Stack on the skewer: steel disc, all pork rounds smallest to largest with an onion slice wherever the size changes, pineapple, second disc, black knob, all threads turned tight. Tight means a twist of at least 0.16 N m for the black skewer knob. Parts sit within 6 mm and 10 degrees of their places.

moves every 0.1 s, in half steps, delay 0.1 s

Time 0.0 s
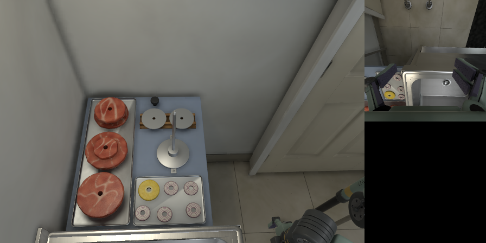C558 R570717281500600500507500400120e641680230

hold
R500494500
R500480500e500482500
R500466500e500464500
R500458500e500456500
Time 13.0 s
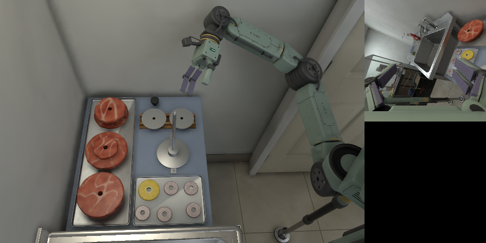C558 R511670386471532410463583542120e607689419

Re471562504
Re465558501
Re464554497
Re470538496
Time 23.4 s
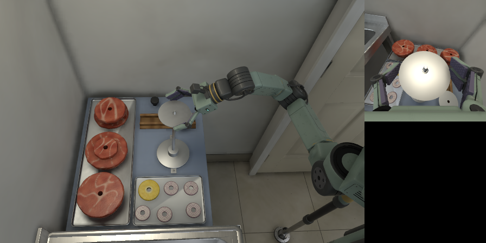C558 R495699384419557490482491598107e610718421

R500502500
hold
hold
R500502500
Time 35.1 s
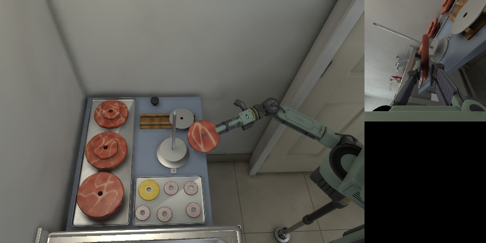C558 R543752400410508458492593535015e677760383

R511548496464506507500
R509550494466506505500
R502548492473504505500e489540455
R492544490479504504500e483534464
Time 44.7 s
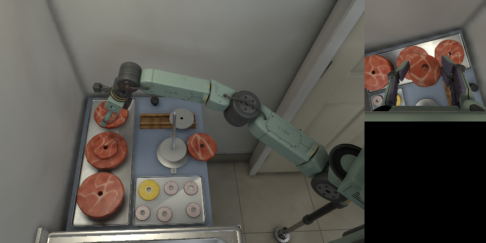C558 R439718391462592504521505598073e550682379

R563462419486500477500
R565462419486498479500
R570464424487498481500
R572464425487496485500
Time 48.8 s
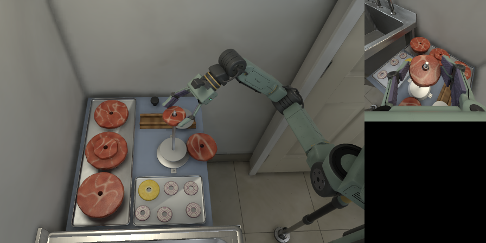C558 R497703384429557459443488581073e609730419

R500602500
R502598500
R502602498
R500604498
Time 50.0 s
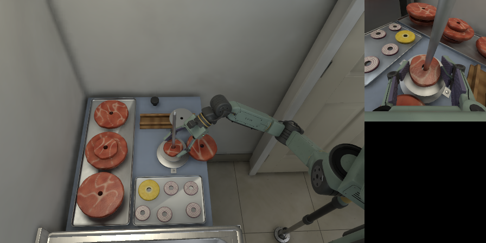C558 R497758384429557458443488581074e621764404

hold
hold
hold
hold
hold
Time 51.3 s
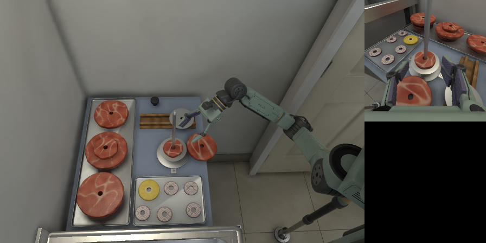C558 R511739395431553450443503582067e628756409

R485392511463502491466
R484394507465504489500
R481392504465504489500
R479394502467506491500
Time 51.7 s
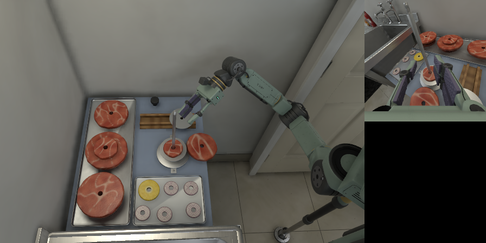C558 R508715396434544439446529579033e620742416

R478390498469508490500
R477396491472510488500
R476398479474514487500
R476406469477520483500
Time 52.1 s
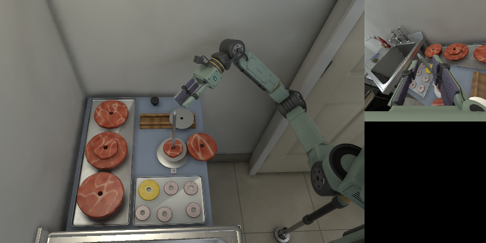C558 R503692394433536435456551574033e612727420

R471424451479524482500
R468450436481526482500
R464486425483526482500
R461512419481526482500e492478500
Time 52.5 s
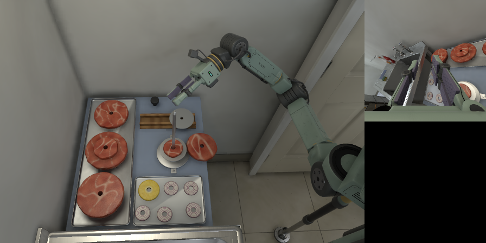C558 R496680381427538443478566572033e611715422

R456534416479526484500
R453548417481526484500
R453558421483526482500
R451562427483524482500
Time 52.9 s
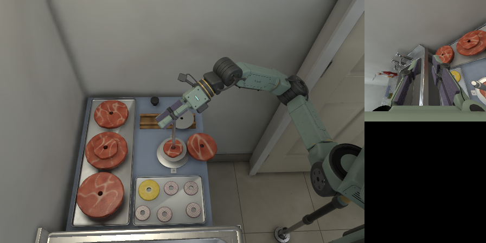C558 R486690363422540452502577563033e607709421

R452570435483524484500
R453578442482524486500e459490490
R453584448482524488500e455510489
R458590457482524490500
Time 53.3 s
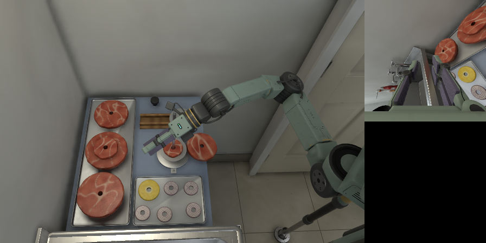C558 R475706350419543461520584550033e598707419

R464600466479524494500
R470604476476522497500
R475608483473520501500
R478608489475520505500
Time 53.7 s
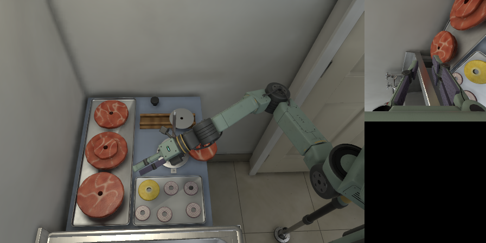C558 R468728344414539467529591530033e592725416

R477606491476520505500e505642456
R475600493478518506500e508628449
R473586494482514507500e506606448
R473570494487510504500e501580453
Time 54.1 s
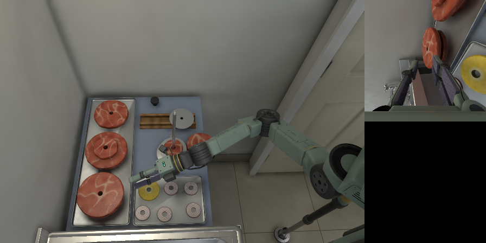C558 R463747342409530472528595513033e593748408

R477546493493506503500e495546466
R482522496498502502500e493518482
R490510500e495506493
hold
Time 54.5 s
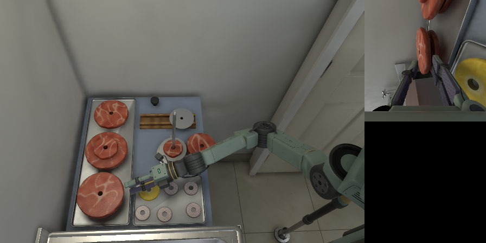C558 R459756341407527474527596507033e592759400

hold
hold
hold
R490504498
R480508496
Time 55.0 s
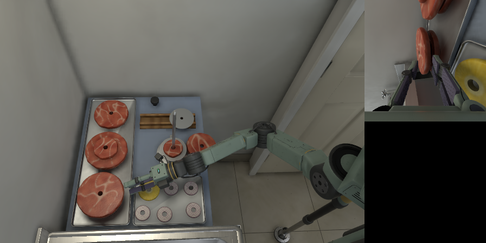C558 R458756341407528474527596507033e591759400

R475508493
R473506493
R477506493
R480504496
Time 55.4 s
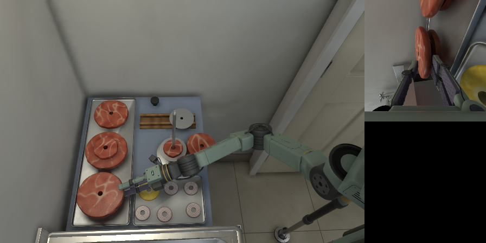C558 R452758339408528474527596507033e586759398

R490500498e490494498
Re496496501
hold
R500500498500500500481
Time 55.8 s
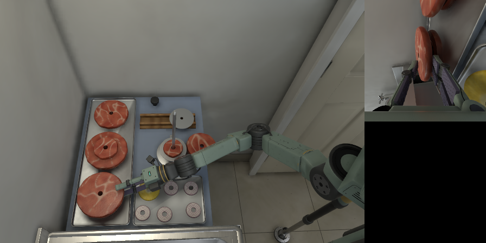C558 R451758339407528474527596507033e585759398

hold
hold
R500500500
hold
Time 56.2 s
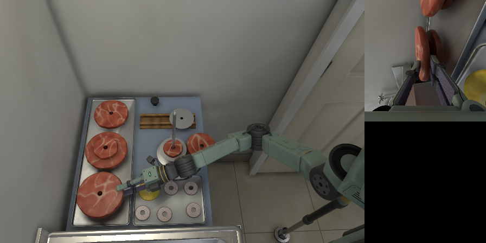C558 R451758339407528474527596507020e585759398

hold
hold
R500500500500500500494
hold
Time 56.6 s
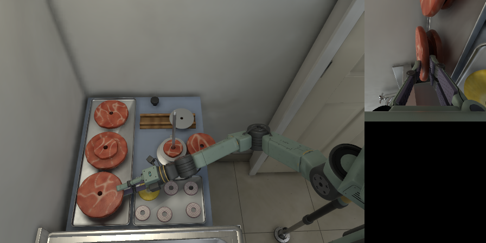C558 R451758339407527474526596507018e586760397

hold
hold
hold
R498492500500500498490
R498482500
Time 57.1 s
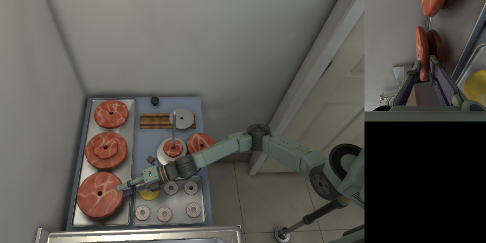C558 R451758339407526474526596507018e586760397

R498478500
R498476500e488476510
R498474500501500496504e487472512
R498468500e485472511
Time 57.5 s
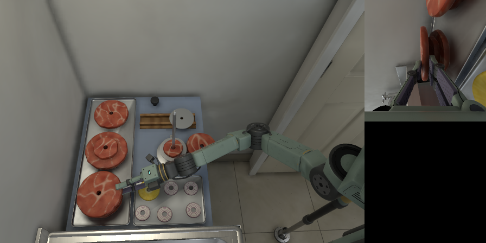C558 R450752339407527474526596507015e583756399

R498456500e485472511
R500440502e485470511
R509418506504506503500e489464514
R522404513505510505500e495462517
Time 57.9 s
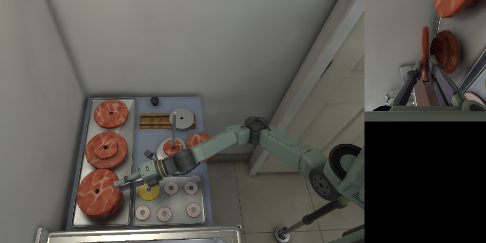C558 R450742339408530475529596508015e580748402

R535398521505514505500e498460520
R543402531507516504500e504458523
R547404538509518504500e507454524
R549408542509516504500e513450525
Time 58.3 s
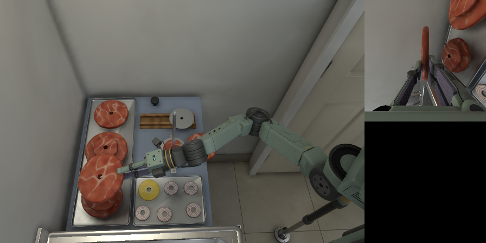C558 R458721344405530488529595510015e580737407

R547410548507514504500e519452526
R546414554507514505500e524454525
R542418564507512507500e535462527
R539422571504508509500e545468527
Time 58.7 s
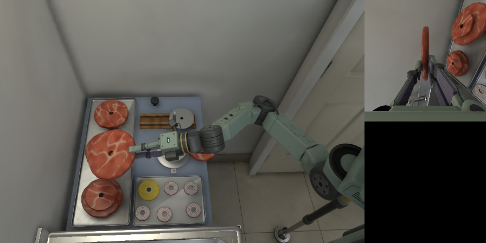C558 R469702355404529500529595513015e585726413

R539428581502504511500
R538438585502502511500
R534450593499500514500
R534462597499500516500e576526517
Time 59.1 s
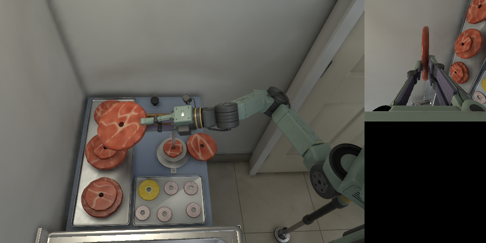C558 R477688373403524503524596514015e598724418

R537484601498500518500e584542511
R540504598498500520500
R540534586500500520500
R543560572502498521500
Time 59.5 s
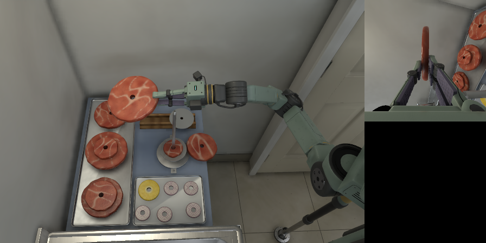C558 R485685392401513501513598513015e612732419

R544580554505498517500e585596462
R545586540505500513500e582580457
R545590531504500511500
R543590529502500509500
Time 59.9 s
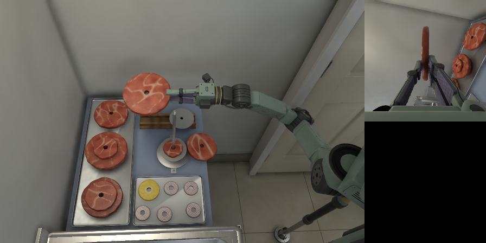C558 R496704405400499500499599516015e635757408

R547592530501502506500e579542453
R551590533499502506500e582524457
R552588535495504503500e579512461
R552586537492506500500e578496469
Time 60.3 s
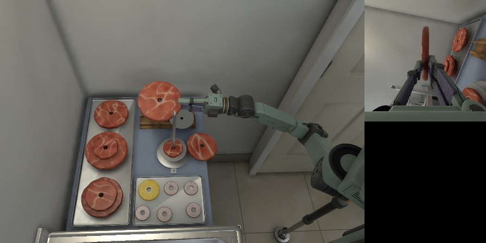C558 R507725412400494501494599516015e652763398

R552584537490506500500
R555586542488508500500
R555586542488510500500
R551586539488508500500
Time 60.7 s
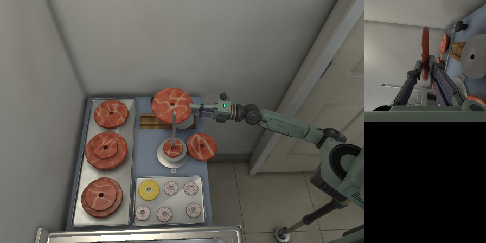C558 R519744421400495508495600508015e666763390

R541580531490506500500
R528570522492504500500
R514550511494502501500
R505530503
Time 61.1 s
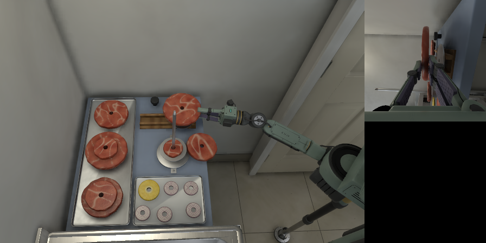C558 R527761427401496513497600501015e666776375

R500510500
hold
R500498498502500502500
hold
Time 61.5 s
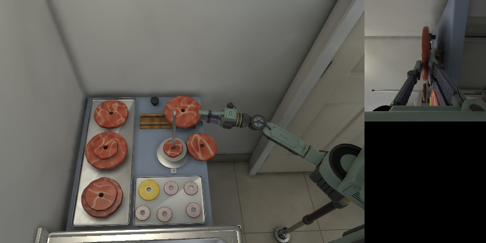C558 R527764428401497513497600500015e665777373

hold
hold
R498502500
R496508499
R496512499
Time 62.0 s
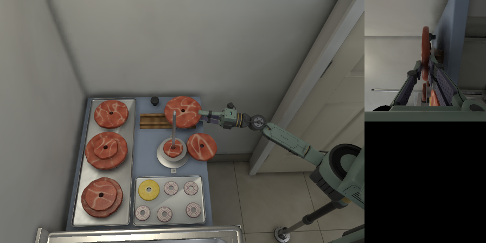C558 R527764427401497513497600501015e665778373

R498512500500500500519
R500506500e494508491
hold
hold
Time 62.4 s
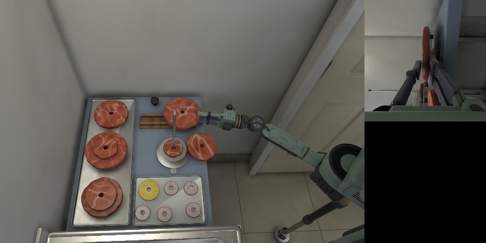C558 R527766427401497513497600501025e663779371

hold
hold
hold
hold
R513500498
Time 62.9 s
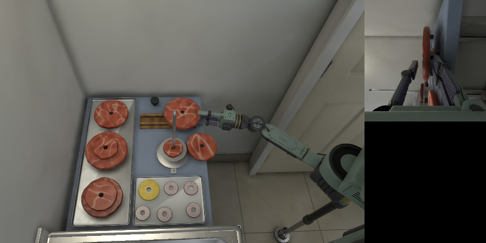C558 R527766427401497513497600501034e663780371

R527498495
R544486495
R549472491502498500500
R528454483513492498500
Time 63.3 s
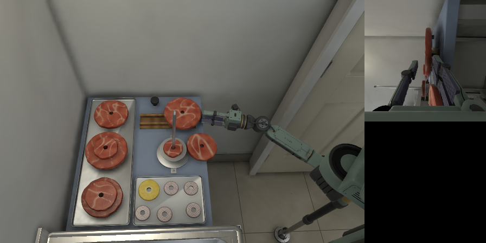C558 R536763426401496513496600501035e669778366

R498442479523486496540
R472444476529484496540e485484546
R454454476531482498540e467490551
R444464476531482498540e460488557
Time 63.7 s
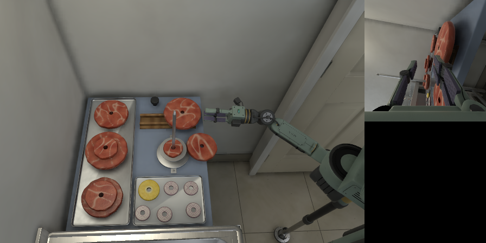C558 R531752421400498500498598521047e668774376

R441470478533482498540e456486558
R437474477533482498540e450486557
R437482477531482500540e447486553
R435490477531482500539e445486550
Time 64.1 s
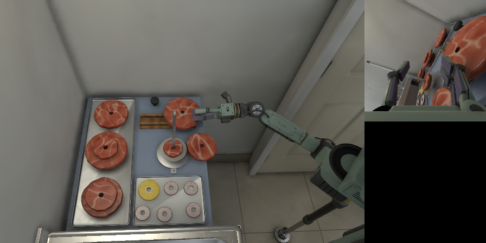C558 R517746416401501486495590544082e657770389

R431496476533482500500
R431498476533484500500
R433498476531482500500
R435498479531482498500
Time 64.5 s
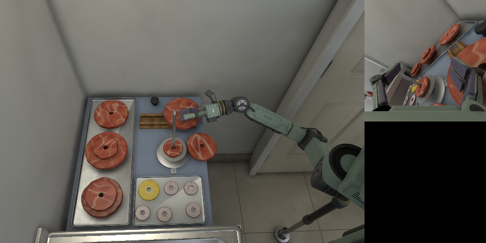C558 R502745411404506473487576563112e643766399

R431498480533482498500
R431496480533484498500
R431494480531484498500
R429494478531482498500
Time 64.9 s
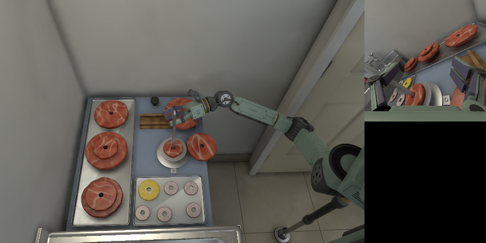C558 R486744406409516462478559578112e627757408

R427498475531482498500
R428500473531484498500
R425500469533484498500
R427502469533484498500
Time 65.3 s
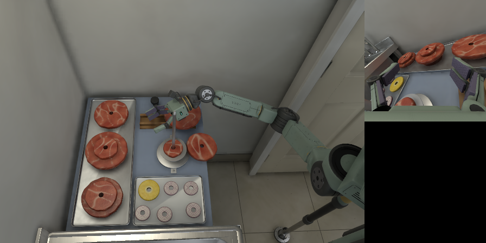C558 R470744400415527455467539586112e608747413

R429502469533484498500
R432500472533484498500
R436496473531484498500
R440496476531484498500
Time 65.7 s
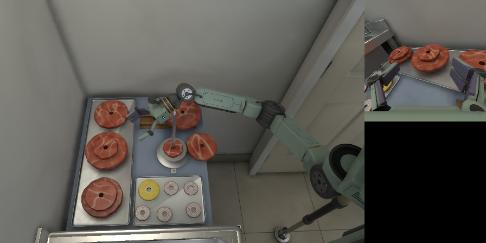C558 R454744393422540452455518587112e590737412

R442496476533484498500
R440498476533484498500
R440504476531484498500
R447514477527486499500
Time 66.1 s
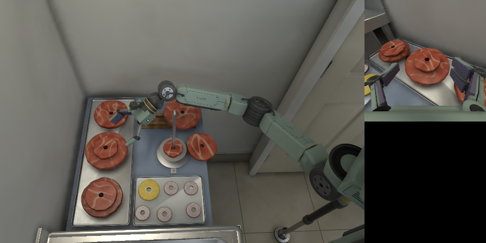C558 R441743388429553453444498583112e573726406

R455522479520490500500
R471522484510496500500
R484518491
R493510496
